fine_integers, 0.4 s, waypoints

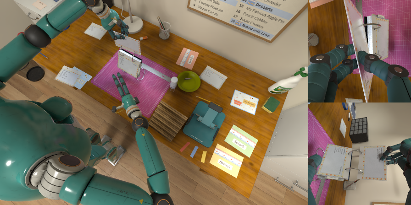R 397 -123 284, 46 88 -15, 17 8 98, 120, tips 0 -69 145, 12 68 146, -12 68 147. L 618 10 337, 24 -25 -94, -96 10 -27, 0, tips 0 3 143, 12 -7 147, -12 1 145. Base. Camera 218 -458 948, 28 20 -94, 55 -83 -1
39726,-12305,28352,6495,21178,18759,12016,0,-6904,14540,1151,6815,14638,-1152,6830,14654,61834,978,33672,-20269,23228,-5517,0,0,317,14301,1152,-727,14651,-1152,61,14513,0,0,0

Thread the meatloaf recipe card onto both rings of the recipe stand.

39727,-12328,28339,6591,21062,18708,12011,0,-6905,14536,1151,6776,14624,-1152,6783,14715,62018,1008,33773,-19882,23588,-5476,24,0,-734,13728,1152,435,14169,-1151,827,14084,36,12,-2
